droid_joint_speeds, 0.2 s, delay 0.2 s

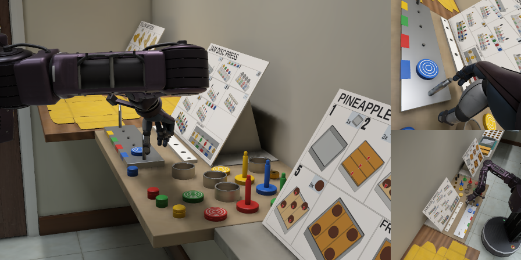R joints 99 55 -113 128 48 -58 72, 462 -130 57, 0 1 -100, 96 27 0, 61, tips 13 2 104, 20 76 105, 5 76 105, -8 34 55, -18 32 49. Torso joints 574. Base. Camera -443 -1050 463, 73 63 -27, 66 -75 1

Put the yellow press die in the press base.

[-0.05, 0.15, 0.07, -0.49, 0.07, -0.03, 0.03, 0.25, 0.000, 0.000, 0.000, 0.000, 0.000, 0.000, 0.000, 0.000, 0.000, 0.000, 0.000, 0.000, 0.000, 0.000, 0.000, 0.000, 0.000, 0.000, 0.00]
